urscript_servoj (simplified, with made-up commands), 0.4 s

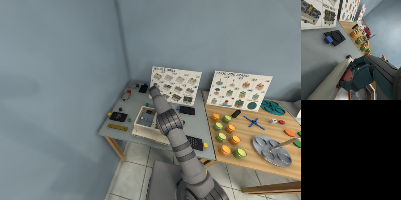R joints -43 56 -25 61 -9 89 117, 501 154 79, -13 0 -99, -6 -100 1, 31, tips 14 15 105, 20 59 105, 5 59 105. Torso joints 580. Base. Camera 19 177 694, 69 15 -71, 21 -98 0
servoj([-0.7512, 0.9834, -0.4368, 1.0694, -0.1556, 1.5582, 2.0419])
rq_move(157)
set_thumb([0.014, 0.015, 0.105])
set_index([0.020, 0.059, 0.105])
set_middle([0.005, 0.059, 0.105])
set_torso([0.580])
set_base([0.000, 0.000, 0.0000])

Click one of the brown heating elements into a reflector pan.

servoj([-0.7479, 1.0049, -0.4327, 1.0674, -0.1505, 1.5409, 2.0493])
rq_move(204)
set_thumb([0.015, 0.033, 0.101])
set_index([0.019, 0.050, 0.103])
set_middle([0.005, 0.051, 0.103])
set_base([0.000, 0.000, -0.0001])
